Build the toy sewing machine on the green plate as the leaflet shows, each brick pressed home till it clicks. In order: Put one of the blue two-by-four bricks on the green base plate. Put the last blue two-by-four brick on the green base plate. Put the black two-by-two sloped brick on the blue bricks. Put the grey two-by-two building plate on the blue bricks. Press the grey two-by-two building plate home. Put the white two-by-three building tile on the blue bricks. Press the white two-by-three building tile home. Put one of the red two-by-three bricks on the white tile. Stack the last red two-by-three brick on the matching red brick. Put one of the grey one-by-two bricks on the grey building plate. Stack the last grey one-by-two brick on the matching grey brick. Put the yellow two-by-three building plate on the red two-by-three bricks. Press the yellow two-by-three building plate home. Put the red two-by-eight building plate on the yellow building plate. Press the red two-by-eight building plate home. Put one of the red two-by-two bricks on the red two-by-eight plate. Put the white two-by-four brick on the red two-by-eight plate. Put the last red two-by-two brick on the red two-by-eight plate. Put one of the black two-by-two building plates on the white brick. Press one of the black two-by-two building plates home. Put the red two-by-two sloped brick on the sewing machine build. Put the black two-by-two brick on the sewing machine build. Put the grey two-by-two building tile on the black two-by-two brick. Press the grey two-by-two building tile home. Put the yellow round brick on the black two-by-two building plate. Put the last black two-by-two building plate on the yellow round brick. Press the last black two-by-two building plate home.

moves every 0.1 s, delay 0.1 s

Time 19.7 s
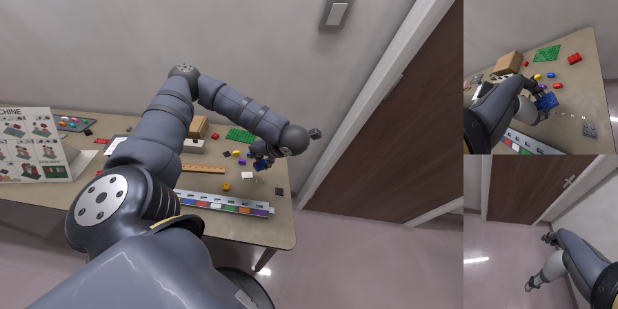C546 R639557204500600500573500568096t515488623i521606624m504606625r487607622l472604602e574514120 L530604341500600500539500408026t516474624i524433625m507433625r490457556l478458551e474537353 E546546

B500499533
L500499499 B500499523
R500500499 B500499513
R500500498 L502500500
R500500498
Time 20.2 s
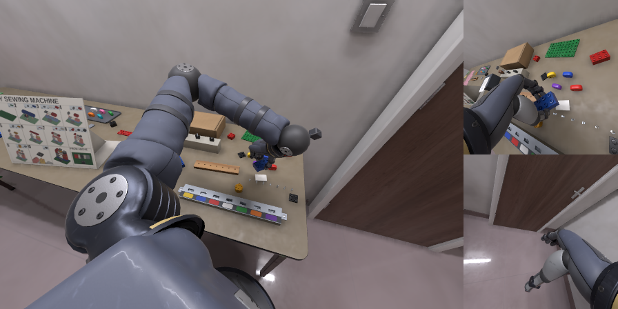C546 R639557204500600500573500568096t515488623i521606624m504606625r487607622l472604602e575514121 L530604341500600500539500408026t516474624i524433625m507433625r490457556l478458551e472537353 E546546

hold
hold
hold
L500501515500505500500e491492499 B500500500
L501503531500509500500e482489499
L500503542500512500500e474497500
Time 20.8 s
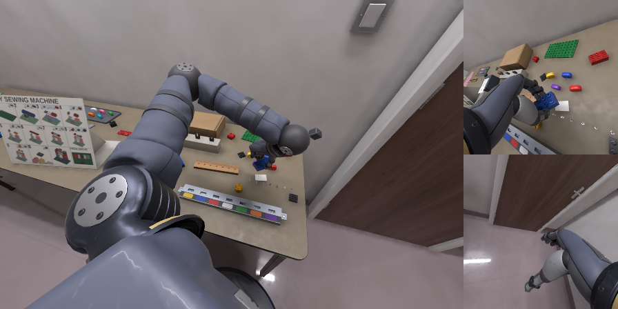C546 R639557203500600500573500568096t515488623i521606624m504606625r487607622l472604602e575514121 L531604343500600500536500407026t516474624i524433625m507433625r490457556l478458551e470535353 E546546

L500504547500514500500e470507501
L501505549500515500500
L501505550501515499500
L501504550501515499500
L500504549501516500500
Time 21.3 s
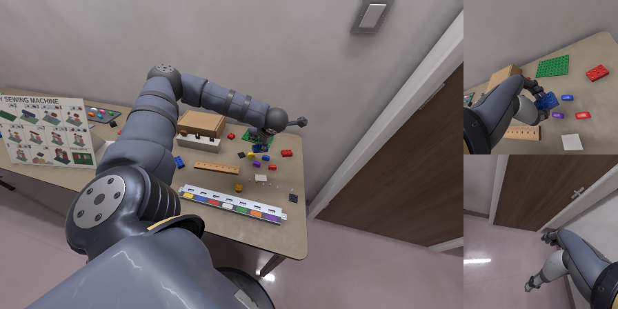C546 R639557203500600500573500568096t515488623i521606624m504606625r487607622l472604602e575514121 L532606368500600499511499401026t516474624i524433625m507433625r490457556l478458551e457538353 E546546

L501505549500516500500
L501505550500515499500e493503499
L501505550501515499500e498503500
L501506549501515499500e502505501
L501510548500515499500t501480494i499511497m499510497e507507502
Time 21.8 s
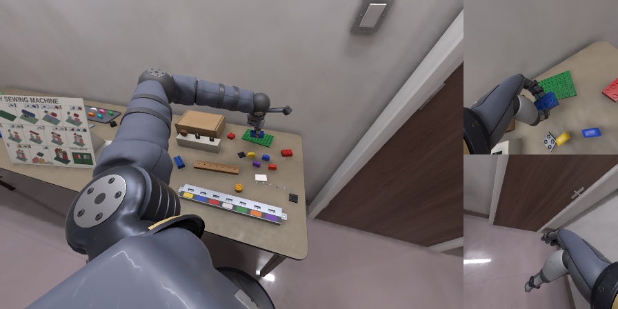C546 R639557203500600500573500568096t515488623i521606624m504606625r487607622l472604602e575514121 L532609395499600500482500402026t516474624i524433625m507433625r490457556l478458551e452540352 E546546

L502514546500515499500e513509503
L502519538501514499500
L501524527501511499500
L500523515501507499500
L501518505
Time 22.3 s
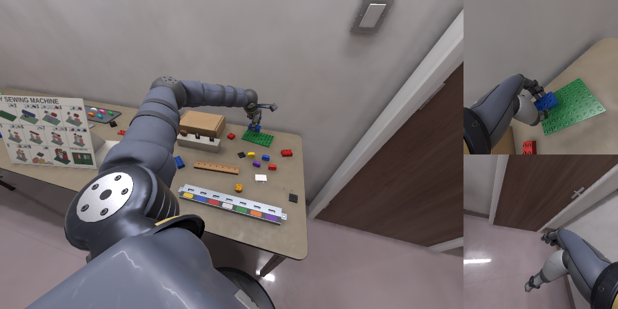C546 R639557203500600500573500568096t515488623i521606624m504606625r487607622l472604602e575514121 L533616416500600500459499409026t515474624i524433625m506433625r490457556l478458551e458545353 E546546

L501510500500501500500
hold
hold
hold
hold
L499501499501499500500
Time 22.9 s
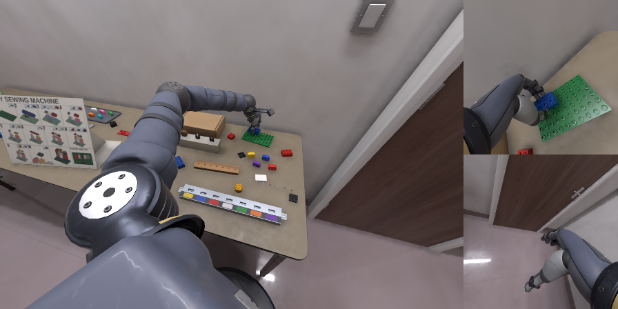C546 R639557203500600500573500568096t515488623i521606624m504606625r487607622l472604602e575514121 L533623419500600500455500411026t515474624i524433625m506433625r490457556l478458551e459548354 E546546

L499503499
L499504499501499499500
L499505500
L500506500
L500505500
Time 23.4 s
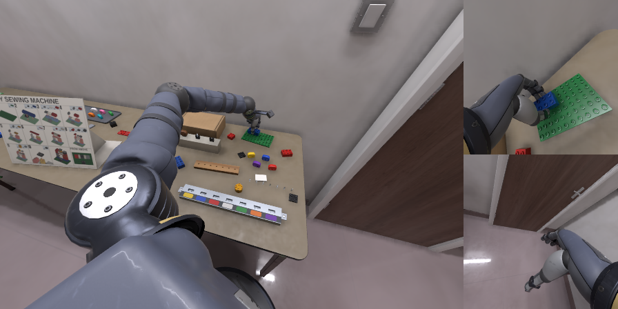C546 R639557203500600500573500568096t515488623i521606624m504606625r487607622l472604602e575514121 L533624418501600501456501410026t515474624i524433625m506433625r490457556l478458551e459549354 E546546

hold
hold
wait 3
L500504500t504470489i498516495m499515494l500500501
L500506500t505460482i497521492m499520491
L500508500t506459481i496522492
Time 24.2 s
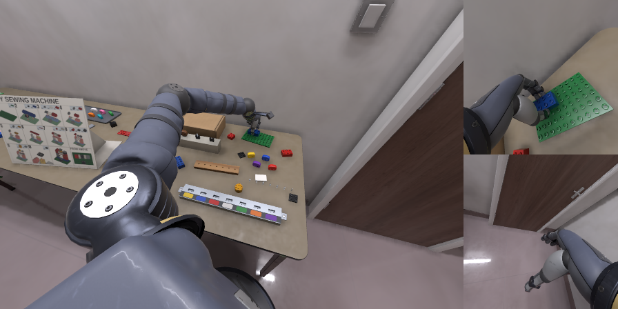C546 R639557203500600500573500568096t515488623i521606624m504606625r487607622l472604602e575514122 L533626419501600501456502410026t515474624i525433625m506433625r490457556l478458551e459549354 E546546

L500510500i496522492m500520491l501500500
L499512500
L499515501
L500517501
L500519500t505459481
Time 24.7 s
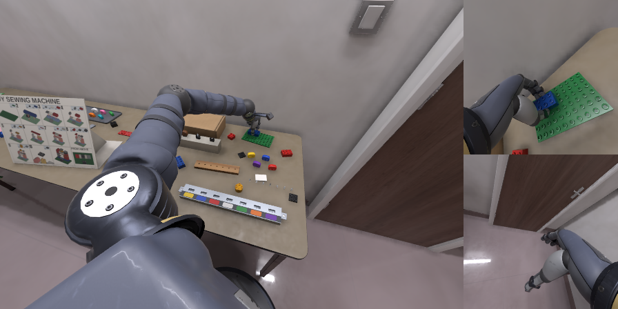C546 R639557203500600500573500568096t515488623i521606624m504606625r487607622l472604602e575514122 L534626419502600502456503410025t515473624i524434625m507433625r490457556l478458551e460550355 E546546

hold
L499516500
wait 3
L500508500t505462483i497520493m498518492
L500498500t504464485i497519494m499517493e499493501
L500483499499500501500t504465486i498518494
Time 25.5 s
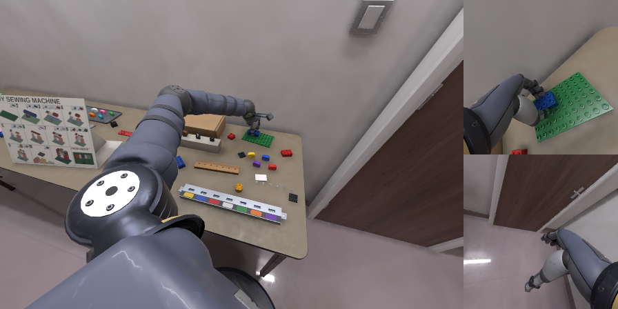C546 R639557203500600500573500568096t515488623i521606624m504606625r487607622l472604602e575514122 L534627419501600502456502410025t515473624i524434625m506433625r490457556l478458551e460551355 E546546

L500468496500498500500t504466487m500516494
L501461481500496500500t504467488i498517495
L502465465500494500500
L503476455500493500500t504468488i497516495m498516494
L504487450500493500500e488490497
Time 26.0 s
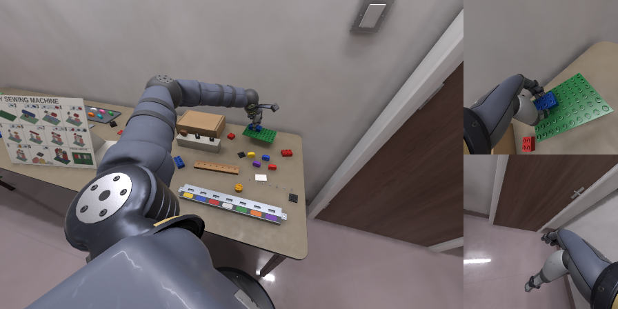C546 R639557203500600500573500568096t515488623i521606624m504606625r487607622l472604602e575514122 L533612410500600501461501408026t515474624i524434625m507433625r490457556l478458551e453543353 E546546

L508492448500493500500e498492499
L513494448499493500500e508494501
L520494451499493500500e518492502
L528494455499493501500
L534495459499493501500
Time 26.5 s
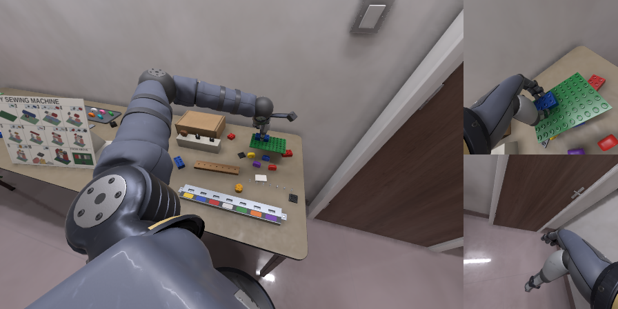C546 R639557203500600500573500568096t515488623i521606624m504606625r487607622l472604602e575514121 L539607383501600502474502404026t515474624i523433625m505433625r490457556l478458551e453539352 E546546

L538495462500493500500t503469488m500515494
L541495466500493500500e551494498
L541495471499493500500e553492494
L535496477499495500500e543496493
L527497482500497500500
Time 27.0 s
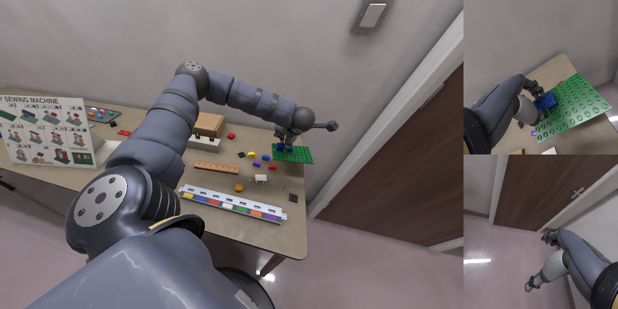C546 R639557203500600500573500568096t515488623i521606624m504606625r487607622l472604602e575514121 L559604363500600501487501401026t515474624i523433625m506433625r490457556l478458551e479535352 E546546

L515498490500498500500
hold
hold
hold
hold
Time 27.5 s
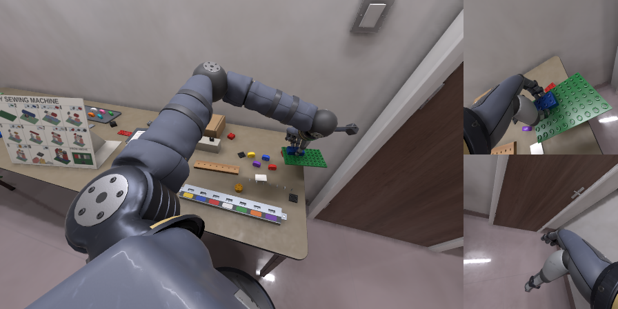C546 R639557203500600500573500568096t515488623i521606624m504606625r487607622l472604602e575514121 L567603358500600501491501400026t515474624i523433625m506433625r490457556l478458551e488535350 E546546

B500500497
Lt502469489 B500500489
B500500477
R500500498 L501499499 B500500465
L502499498 B500500455
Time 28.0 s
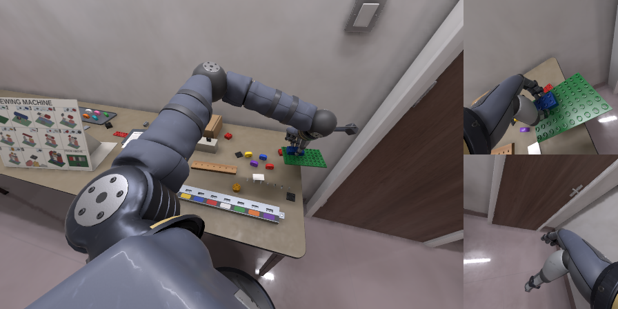C546 R639557203500600500573500568096t515488623i521606624m504606625r487607622l472604602e574514120 L567604358500600501490501400026t515474624i523433625m506433625r490457556l478458551e489535349 E546546

B500500446
R500500499 B500500439
L500500500 B500500433
B500500428
B500500424
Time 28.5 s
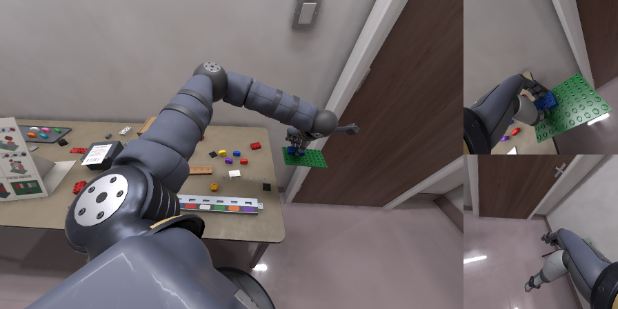C546 R639557203500600500573500568096t515488623i521606624m504606625r487607622l472604602e572514119 L567603358500600501490501400026t515474624i523434625m506433625r490457556l478458551e491535349 E546546

R499500499 L500499499 B500500422
B500500422
B500500424
B500500428
B500500433
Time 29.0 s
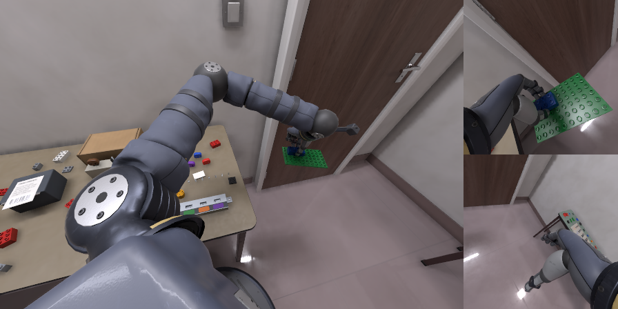C546 R639557203500600500573500568096t515488623i521606624m504606625r487607622l472604602e574514121 L567603358500600501490501400026t515474624i523434625m506433625r490457556l478458551e488535350 E546546

B500500439
B499500447
R500499501 L499500501 B499500457
B500500467
B500500477
